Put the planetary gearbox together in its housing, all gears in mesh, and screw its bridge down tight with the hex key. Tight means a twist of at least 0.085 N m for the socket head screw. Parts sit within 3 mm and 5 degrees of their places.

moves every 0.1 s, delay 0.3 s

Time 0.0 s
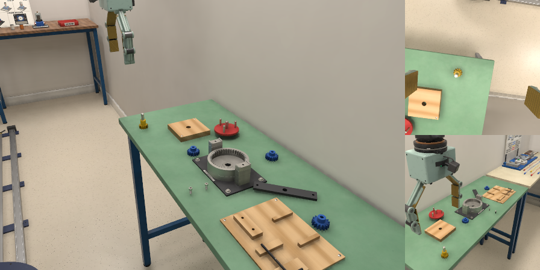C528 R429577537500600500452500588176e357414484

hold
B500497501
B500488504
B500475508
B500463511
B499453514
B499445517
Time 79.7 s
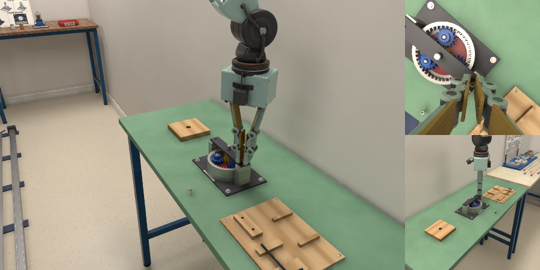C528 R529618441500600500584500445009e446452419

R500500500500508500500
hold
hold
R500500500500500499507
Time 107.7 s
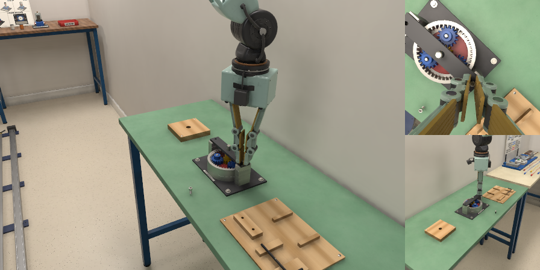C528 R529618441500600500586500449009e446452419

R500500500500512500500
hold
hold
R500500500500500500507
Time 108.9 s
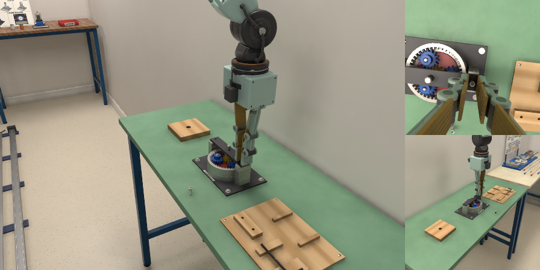C528 R529618441500600500550500413016e446452419

R500501500500459500500
R500500500500460500500
R500499500500460500500
R500500500500460500500
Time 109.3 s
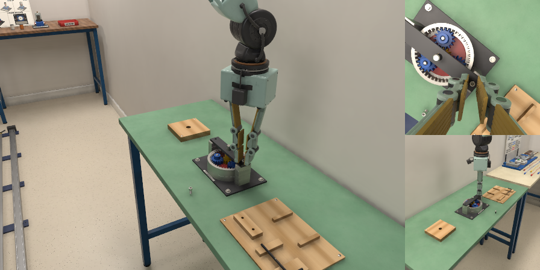C528 R529618441500600500590500456016e446452419

R500500500500460500500
R500500500500460500500
R500500500500459500500
R500500500499459500500
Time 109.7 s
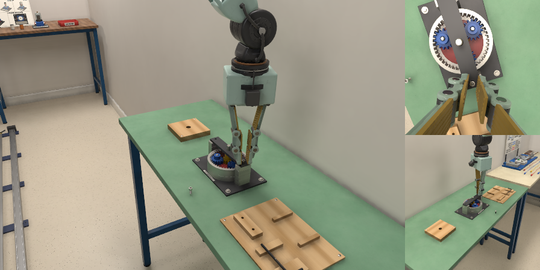C528 R529618441500600500599500514016e446452419

R500500500499460500500
R500500500500460500500
R500500500500460500500
R500500500500460500500
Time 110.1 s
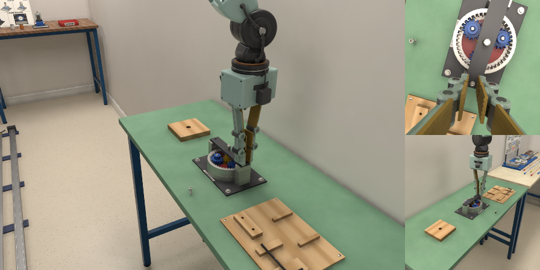C528 R529618441500600500573500568016e446452419

R500500500500460500500
R500500499500460500500
R500500500500460500500
R500500500500459500500
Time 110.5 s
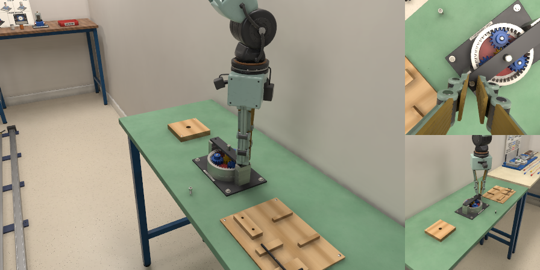C528 R529618441500600500522500598016e446452419

R500500500500459500500
R500500500500460500500
R500500500499460500500
R500500500499460500500
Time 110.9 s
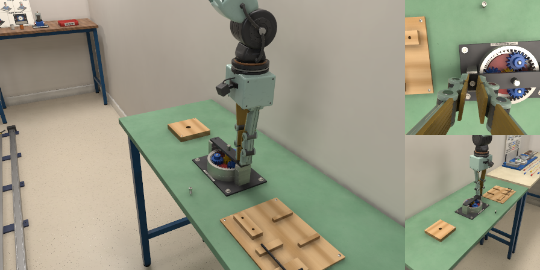C528 R529618441500600500462500592016e446452419

R500500500500460500500
R500500500500460500500
R500500500500460500500
R500500501500460500500
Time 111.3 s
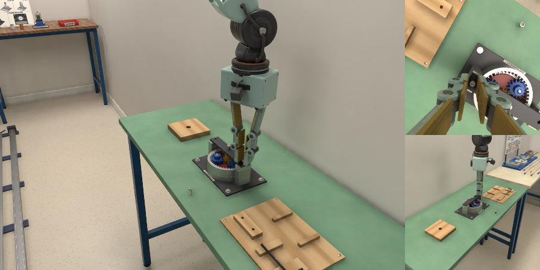C528 R529618441500600500416500555016e446452419

R500500500500459500500
R500500500500459500500
R500500500500467500492
R500500500500483500500
